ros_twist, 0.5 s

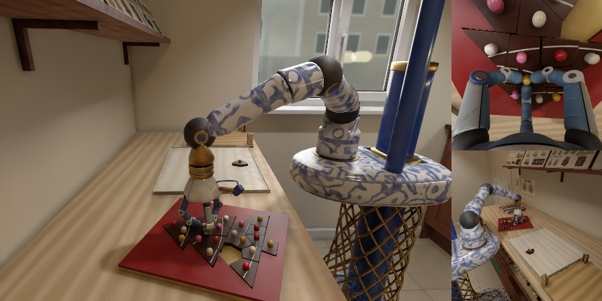R 539 312 24, -3 0 -100, 69 72 -2, 15, tips 0 -16 132, 14 7 132, -14 7 132. Base. Camera 525 908 435, -6 -95 -32, -100 6 2

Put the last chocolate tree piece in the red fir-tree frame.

twist: {linear: {x: -0.009, y: -0.026, z: 0.056}, angular: {x: 0.00, y: 0.00, z: 0.00}}
gripper: {position: 0.019}
thumb: {thumb_x: 0.000, thumb_y: -0.002, thumb_z: 0.000}
index: {index_x: 0.000, index_y: 0.002, index_z: 0.000}
middle: {middle_x: -0.002, middle_y: 0.003, middle_z: 0.000}
cmd_vel: {linear: {x: 0.000, y: 0.000}, angular: {z: 0.000}}
